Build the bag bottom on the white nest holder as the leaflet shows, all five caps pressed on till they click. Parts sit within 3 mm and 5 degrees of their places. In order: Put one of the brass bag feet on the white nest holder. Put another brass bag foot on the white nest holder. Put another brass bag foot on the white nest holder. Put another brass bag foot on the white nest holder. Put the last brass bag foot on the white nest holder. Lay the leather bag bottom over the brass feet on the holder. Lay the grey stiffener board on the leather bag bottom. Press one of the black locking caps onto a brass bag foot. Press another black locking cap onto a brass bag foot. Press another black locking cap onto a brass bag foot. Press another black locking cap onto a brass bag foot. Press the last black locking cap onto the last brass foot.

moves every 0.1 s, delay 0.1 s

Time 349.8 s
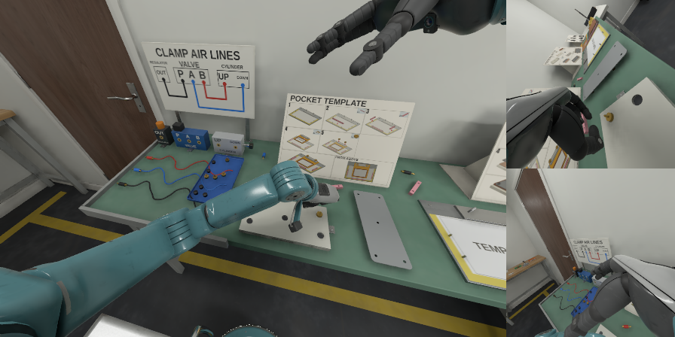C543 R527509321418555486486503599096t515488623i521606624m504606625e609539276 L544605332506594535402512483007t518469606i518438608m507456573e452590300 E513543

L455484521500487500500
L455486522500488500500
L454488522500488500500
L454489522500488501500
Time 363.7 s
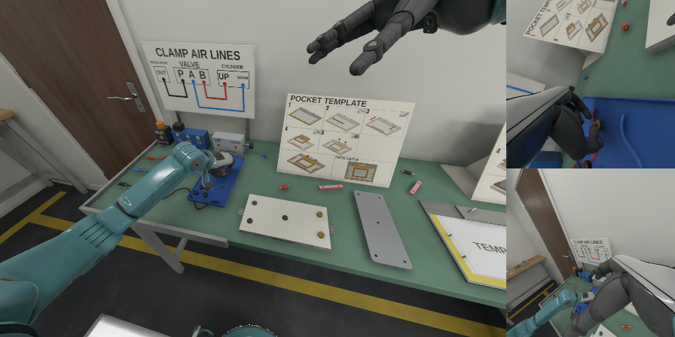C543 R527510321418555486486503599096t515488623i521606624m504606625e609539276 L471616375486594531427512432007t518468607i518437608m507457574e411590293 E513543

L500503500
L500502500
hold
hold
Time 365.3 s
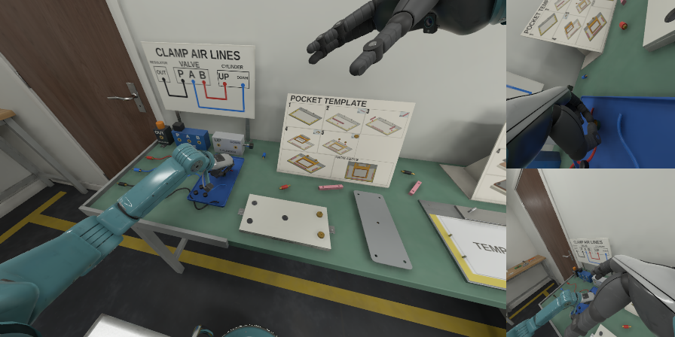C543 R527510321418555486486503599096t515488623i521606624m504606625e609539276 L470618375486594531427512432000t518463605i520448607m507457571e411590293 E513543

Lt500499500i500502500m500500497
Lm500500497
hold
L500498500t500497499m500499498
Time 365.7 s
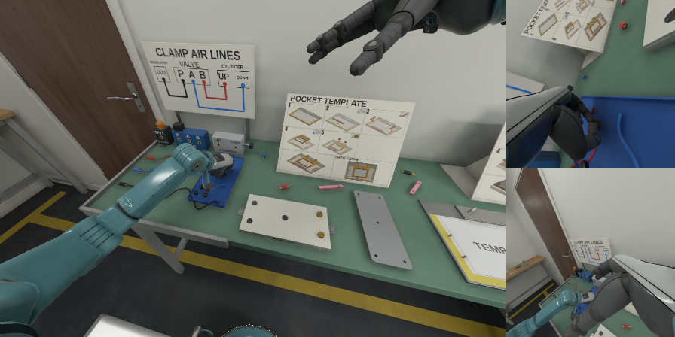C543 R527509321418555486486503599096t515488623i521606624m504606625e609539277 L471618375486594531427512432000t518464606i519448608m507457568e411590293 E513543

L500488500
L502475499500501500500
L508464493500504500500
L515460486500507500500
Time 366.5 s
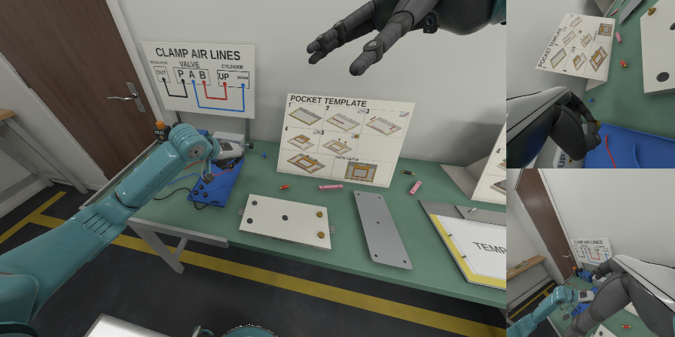C543 R527510321418555486486503599096t515488623i521606624m504606625e609539276 L485598362492594534416512447000t517463606i519448608m507456566e414586298 E513543

L541501463499511500500
L541505463499511500500
L540508463500511500500i500502499
L540511463500511499500
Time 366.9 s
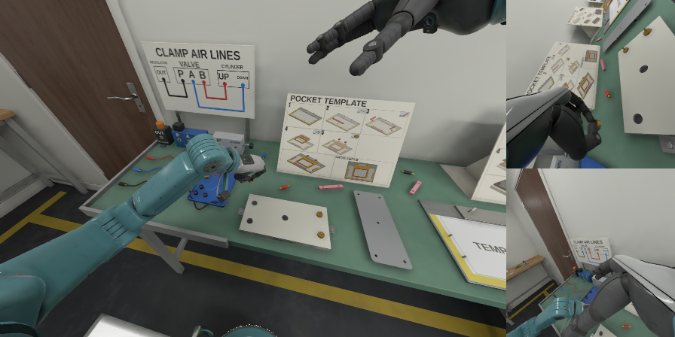C543 R527510321418555486486503599096t515488623i521606624m504606625e609539276 L503599346497594535409512461000t518464606i520448608m507456566e423590298 E513543

L540513464499511499500
L539515466499511500500
L534516469500510500500
L528516474500509500500
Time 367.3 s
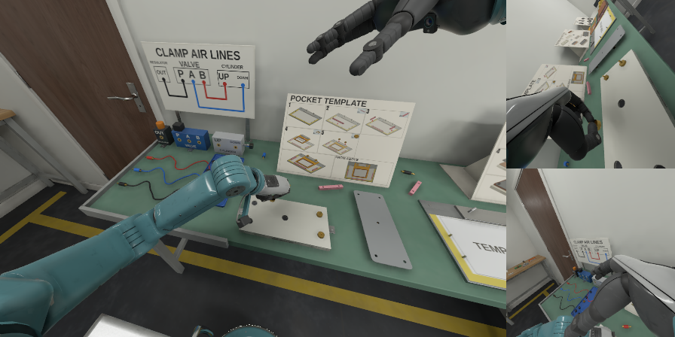C543 R527510321418555486486503599096t515488623i521606624m504606625e609539276 L517605333502594534404512474000t518464606i520448608m507456566e430594297 E513543

L521516481500508499500
L514516487500507499500
L507510493500505500500
hold
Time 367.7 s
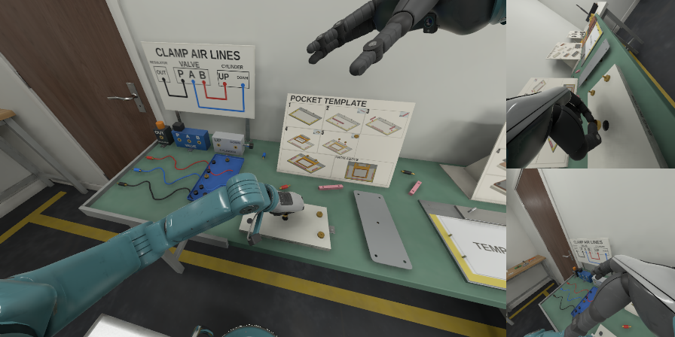C543 R527509321418555486486503599096t515488623i521606624m504606625e609539276 L525611326506594534402512484000t518464606i520448608m507456566e434597294 E513543

L500500500
hold
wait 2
L500503501
L500506502
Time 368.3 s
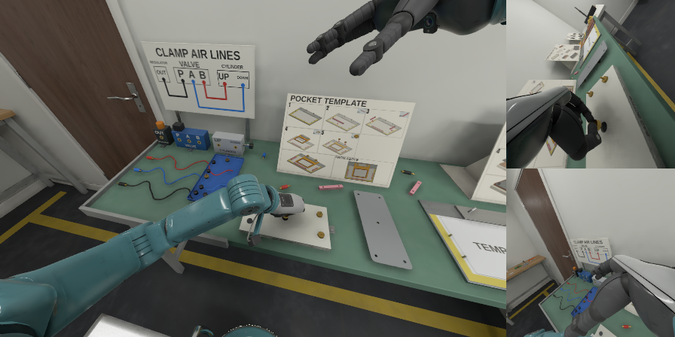C543 R527510321418555486486503599096t515488623i521606624m504606625e609539276 L526612325507594534402512485000t518464606i520448608m507456566e434597294 E513543

L500507501499500500500
L500506500
L500505500
L500504500
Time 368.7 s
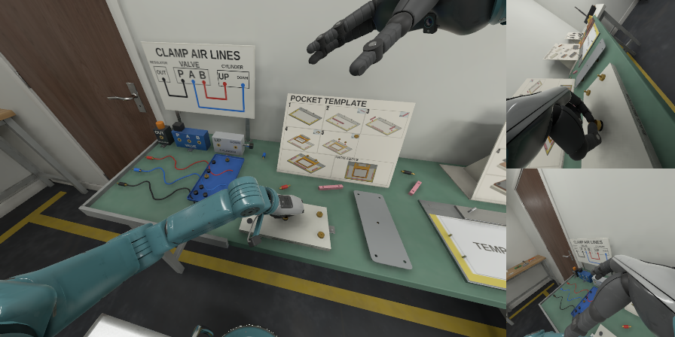C543 R527510321418555486486503599096t515488623i521606624m504606625e609539276 L526614326506594533402512485000t518464606i520448608m507456566e434597293 E513543

L500503500
L500503500
hold
hold
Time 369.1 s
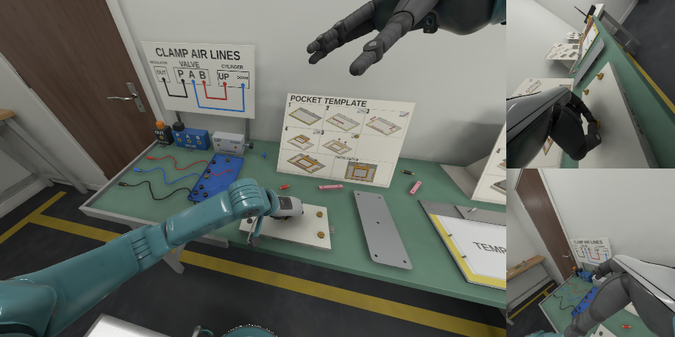C543 R527510321418555486486503599096t515488623i521606624m504606625e609539276 L526616326507594533402512485000t518464606i520448608m507456566e434598293 E513543

hold
Lt500499500
Lt499500500i500501500
Lt500501500i500499500
Lt500502500i500498500
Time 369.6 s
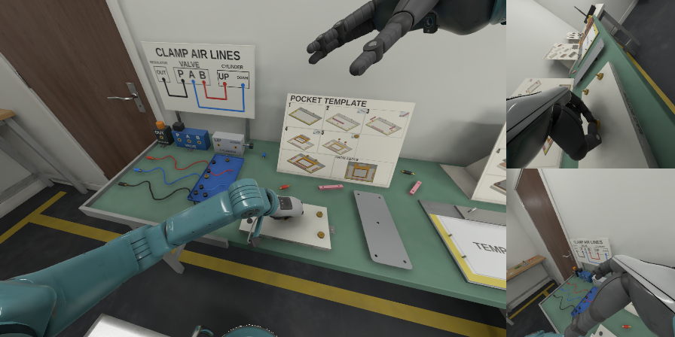C543 R527510321418555486486503599096t515488623i521606624m504606625e609539277 L526616326507594533402512485000t518464606i520448608m507456566e434598292 E513543

Lt501503500i500497500
Lt501504501i500497500
Lt500506500i499491500m500500503
Lt500506501m500501505
Lt499505500m500500506
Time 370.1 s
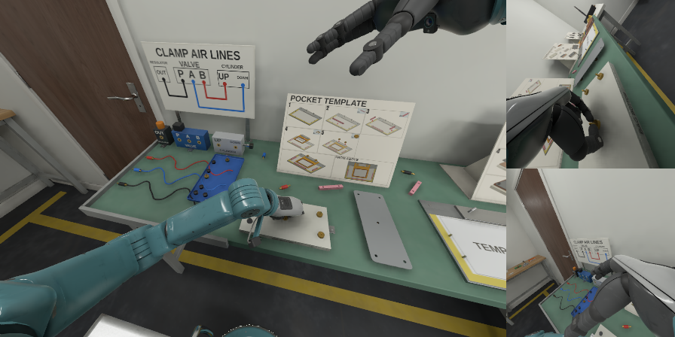C543 R527510321418555486486503599096t515488623i521606624m504606625e609539277 L526616326507594533402512485004t518469606i519443608m507456567e434598293 E513543

Lt500501500i499498500m499500505
Lt500497500
Lt500496500
L500493500
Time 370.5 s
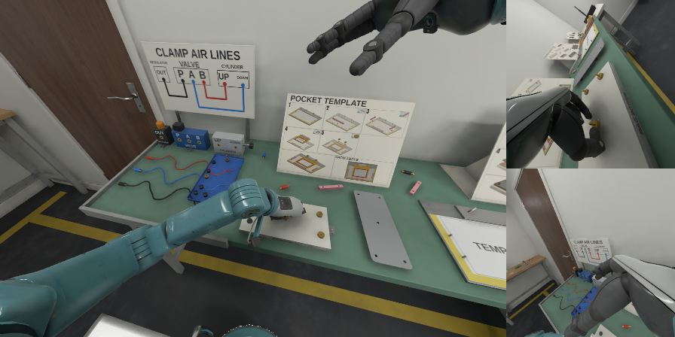C543 R527510321418555486486503599096t515488623i521606624m504606625e609539276 L526616326507594533402512485009t518471606i518437608m506456574e434598292 E513543

L500481500500499500500
L496469503500496500500
L488460509500493500500
L477462516500490500500
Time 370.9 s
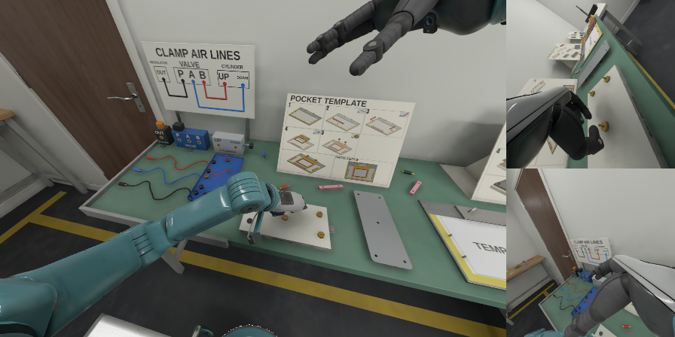C543 R527509321418555486486503599096t515488623i521606624m504606625e609539277 L524606327505594533402512481007t518469606i518437608m506456574e435595297 E513543

L465470522500488500500
L458481527500487500500
L455490529500486500500
L454498530500486501500
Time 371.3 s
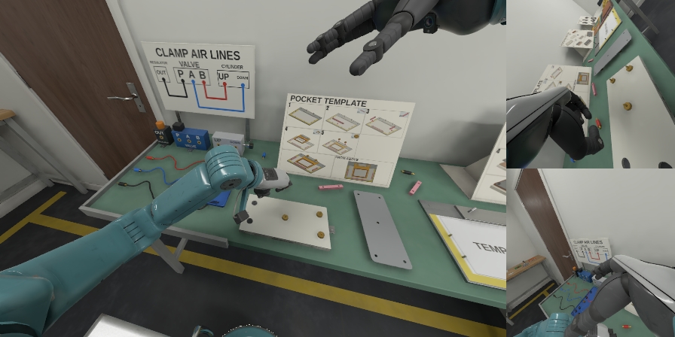C543 R527509321418555486486503599096t515488623i521606624m504606625e609539276 L512596335501594534406513467007t518469606i518437608m506456574e429591299 E513543

L453503530500487501500
L453506530500488500500
L454508530500488500500
L454510530500487500500
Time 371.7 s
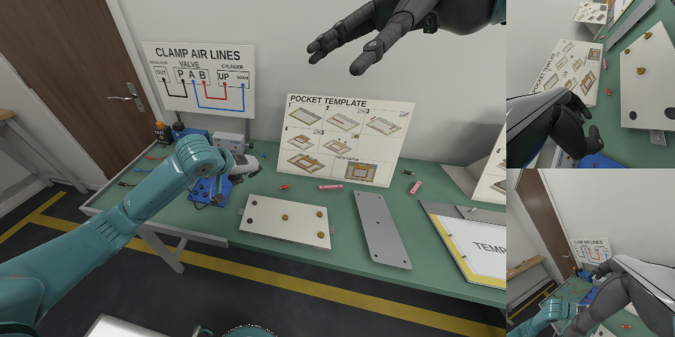C543 R527510321418555486486503599096t515488623i521606624m504606625e609539276 L489596349494594533416512448007t518469606i518437608m506456574e413589295 E513543

L455513529500487501500
L455515529500487501500
L456516529501487500500
L459518526501488500500
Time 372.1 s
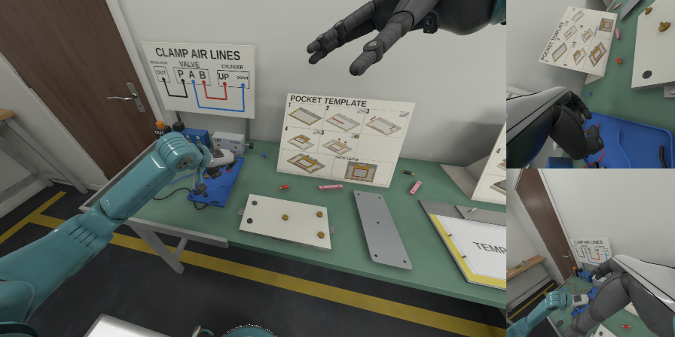C543 R527510321418555486486503599096t515488623i521606624m504606625e609539276 L472601360488594531425512435007t518469606i518437608m506456574e406588292 E513543

L464518523500488500500
L472518518500489500500
L481518513501491501500
L489514507501493501500
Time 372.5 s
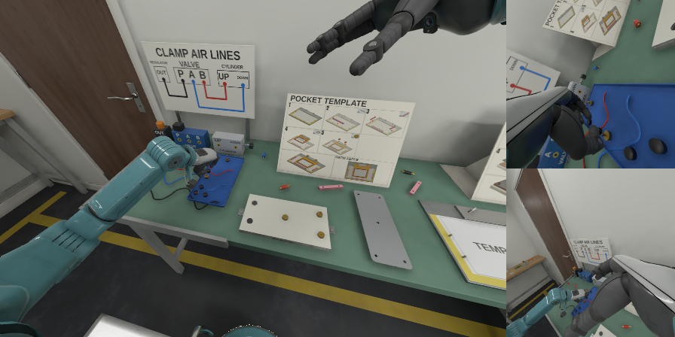C543 R527510321418555486486503599096t515488623i521606624m504606625e609539276 L457609370483594528438512423007t518469606i518437608m506456574e402588288 E513543

hold
L499502501500499500500
L501500500
hold
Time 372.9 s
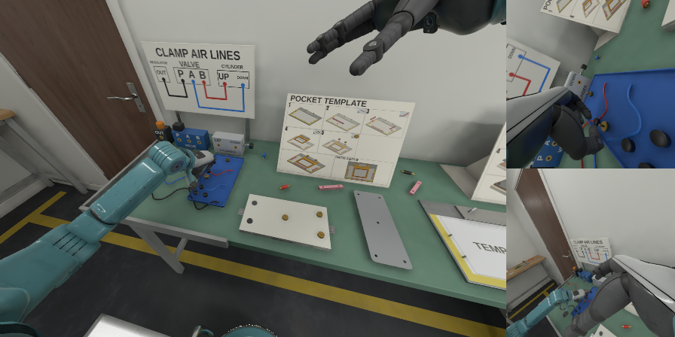C543 R527509321418555486486503599096t515488623i521606624m504606625e609539277 L453612372481594528443512419007t518469606i518437608m506456574e402589287 E513543

L500500500
L500504500
L501508500
L501509500
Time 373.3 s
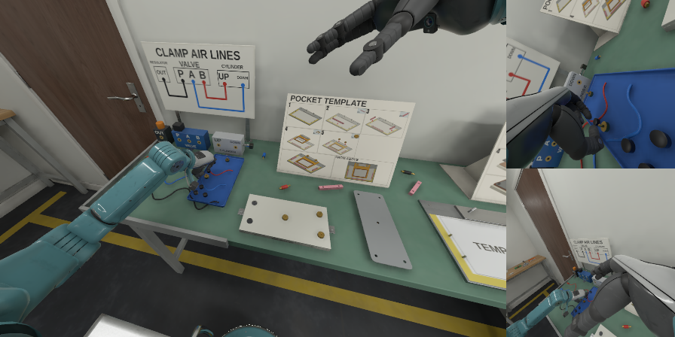C543 R527509321418555486486503599096t515488623i521606624m504606625e609539277 L454613372481594528443512419007t518469606i518437608m506456574e403589287 E513543

L500507500
L500506500
L500505500
L500504500
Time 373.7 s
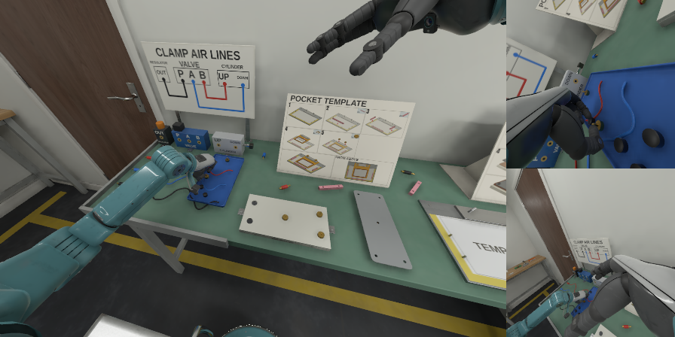C543 R527510321418555486486503599096t515488623i521606624m504606625e609539277 L454616372481594528443512419007t518469606i518437608m506456574e403590286 E513543

L500504500
hold
hold
hold
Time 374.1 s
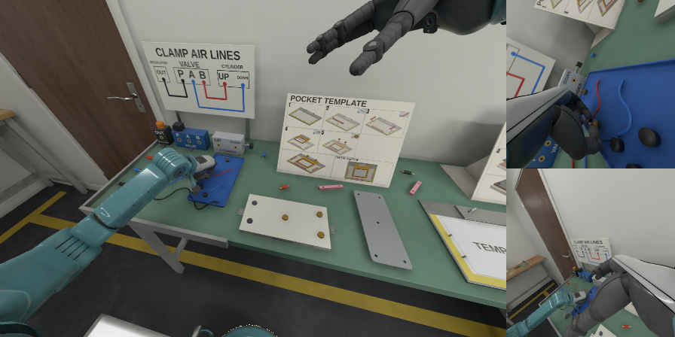C543 R527510321418555486486503599096t515488623i521606624m504606625e609539276 L454618372481594528443512419007t518469606i518437608m506456574e403590286 E513543

Lt500497500i500505500
hold
Lt500497500i501505500
Lt500497500i501505500
Li501505500
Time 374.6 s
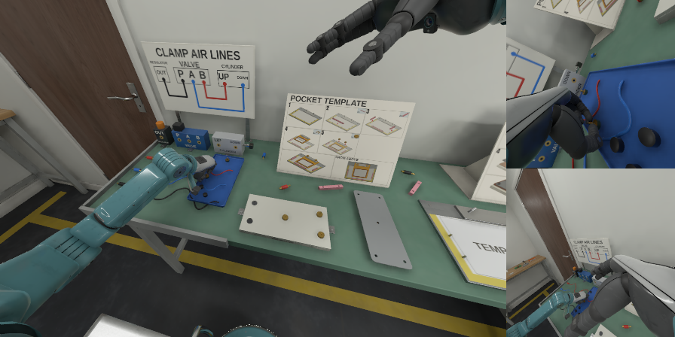C543 R527510321418555486486503599096t515488623i521606624m504606625e609539276 L454618372481594528443512419001t518466606i519443608m506456574e403591286 E513543

Lt500498500i500505500
Lt500498500i500505500
Lt500497500
Lt500501500i500501499
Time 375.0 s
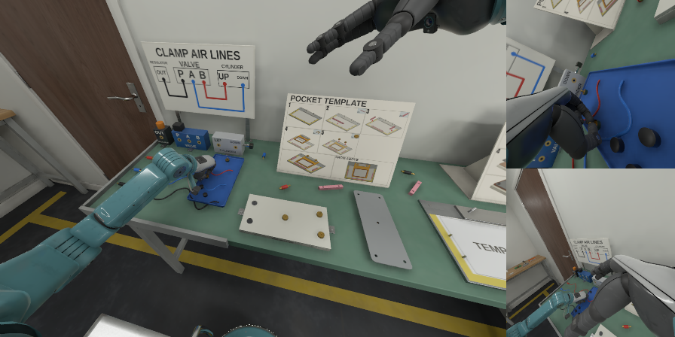C543 R527510321418555486486503599096t515488623i521606624m504606625e609539277 L454617372481594528443512419000t518464607i519447609m506456574e403591286 E513543

Lt500499498i500503497m500500499
Lt500497497i501505496m500500497
hold
Lt500497499i500502499m500500497
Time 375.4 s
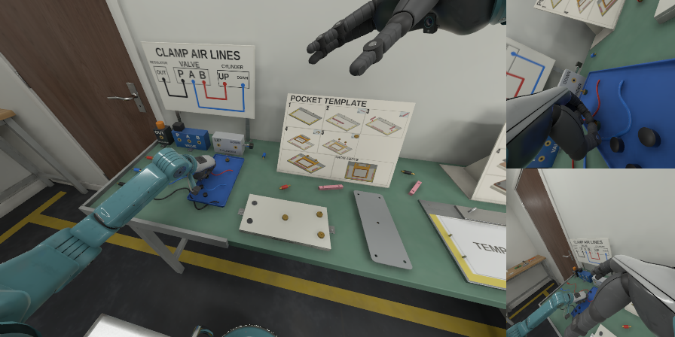C543 R527510321418555486486503599096t515488623i521606624m504606625e609539276 L454618372481594528443512419000t518464606i519448607m506456572e403591286 E513543

Lm500500497
Lm500500497
Lt501497499i501503499m500500497
Lm500500497
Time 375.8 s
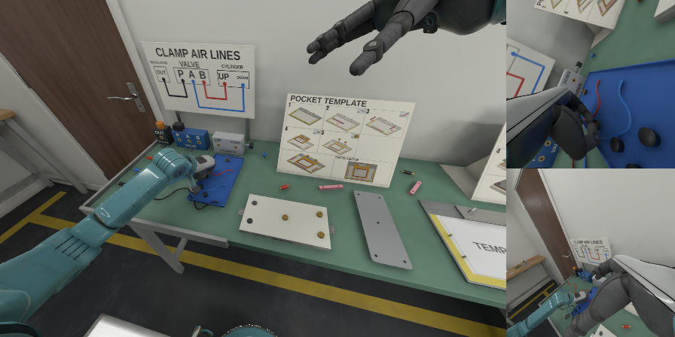C543 R527510321418555486486503599096t515488623i521606624m504606625e609539276 L454618372481594528443512419000t517464606i519448607m506456568e403591286 E513543

L500498500t501496499m500500497
L501488500m500499498
L503477499500502500500i500504498m500499498
L511470492500506500500
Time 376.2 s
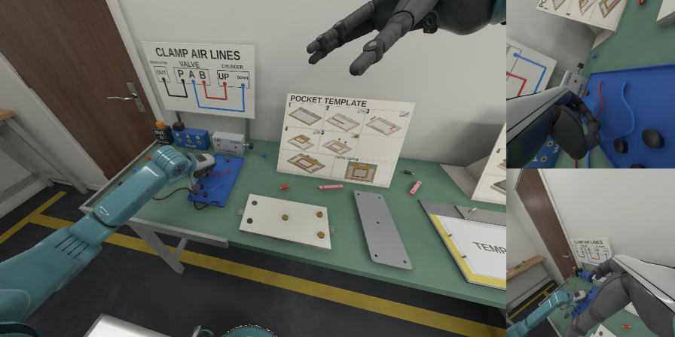C543 R527510321418555486486503599096t515488623i521606624m504606625e609539276 L454614372481594528442512419000t518463606i520448608m506456565e403590286 E513543

L521467485500509500500
L530470479500511500500
L537475475500512500500t500495498
L540482473500512500500t500495497m500500499
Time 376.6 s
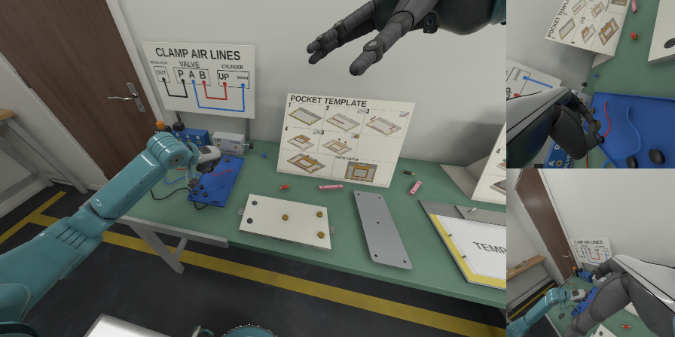C543 R527510321418555486486503599096t515488623i521606624m504606625e609539277 L464602365485594531432512428000t518463606i519448608m506455564e403587290 E513543

L542488472499512500500i501505497
L542496471499512500500t501495497
L542503471500513499500
L541511472500513499500
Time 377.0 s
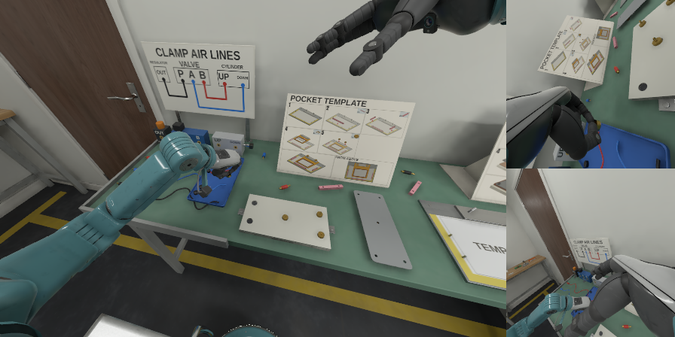C543 R527510321418555486486503599096t515488623i521606624m504606625e609539276 L482598353490594533420512441000t518463606i519448608m506455563e410588294 E513543

L538517473499512500500
L532520478500510500500t500494497
L526522482500509500500
L518522487500508500500i501506497
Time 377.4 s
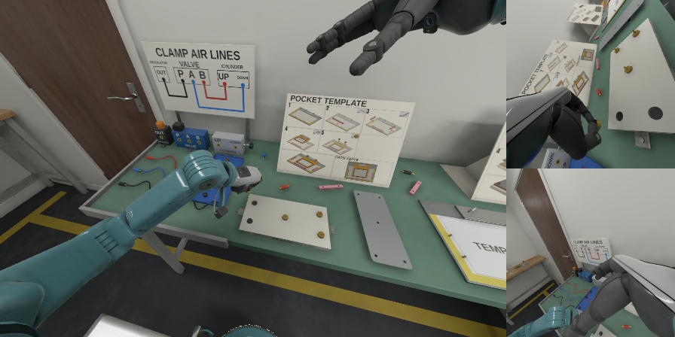C543 R527510321418555486486503599096t515488623i521606624m504606625e609539276 L498606342496594534411512456000t518463606i519448608m506455563e418594292 E513543

L512519492500507500500t501494497
L505511497
hold
L500500500
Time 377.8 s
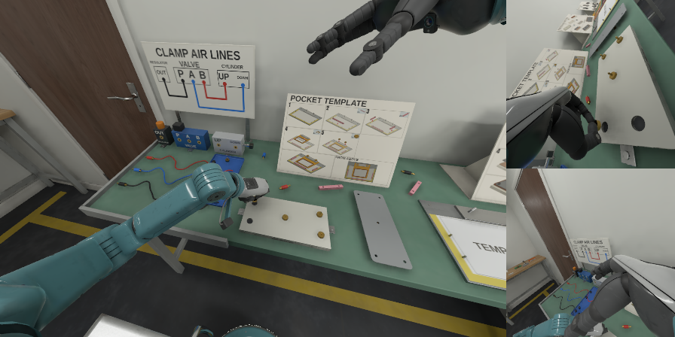C543 R527509321418555486486503599096t515488623i521606624m504606625e609539276 L502611340498594534408512462000t518463606i519448608m506455563e418595291 E513543

hold
hold
L500503500499500499500
L500506500
L500507500
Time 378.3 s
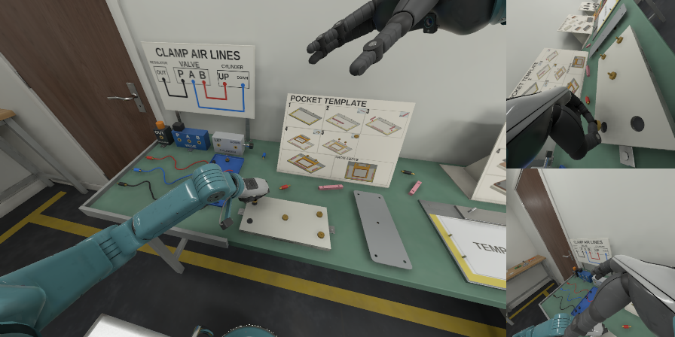C543 R527510321418555486486503599096t515488623i521606624m504606625e609539276 L502612340499594533408512462000t518463606i519448608m506455563e418596290 E513543

L500506500
L500505500
L500504500
L500503500
